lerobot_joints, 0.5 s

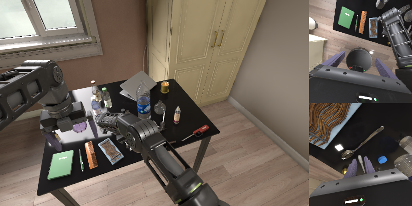R joints -15 80 -8 49 -42 74 -43, 625 -156 25, -6 -50 -86, 98 -21 5, 27. L joints -60 19 -39 93 -7 80 23, 457 75 375, 0 0 -100, 0 -100 0, 110. Torso joints 567. Camera 50 -34 834, 69 -31 -66, -41 -91 0
{"right_j1.pos": -15.5, "right_j2.pos": 80.0, "right_j3.pos": -7.6, "right_j4.pos": 49.3, "right_j5.pos": -41.6, "right_j6.pos": 74.2, "right_j7.pos": -43.1, "right_grip.pos": 25, "left_j1.pos": -59.7, "left_j2.pos": 18.9, "left_j3.pos": -38.9, "left_j4.pos": 93.1, "left_j5.pos": -7.0, "left_j6.pos": 79.5, "left_j7.pos": 23.3, "left_grip.pos": 100, "t1.pos": 567.0}

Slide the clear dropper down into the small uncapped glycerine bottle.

{"right_j1.pos": -15.2, "right_j2.pos": 80.7, "right_j3.pos": -7.7, "right_j4.pos": 49.2, "right_j5.pos": -41.7, "right_j6.pos": 73.6, "right_j7.pos": -42.9, "right_grip.pos": 9, "left_j1.pos": -59.6, "left_j2.pos": 18.9, "left_j3.pos": -38.9, "left_j4.pos": 93.1, "left_j5.pos": -7.0, "left_j6.pos": 79.5, "left_j7.pos": 23.3, "left_grip.pos": 100, "t1.pos": 567.1}
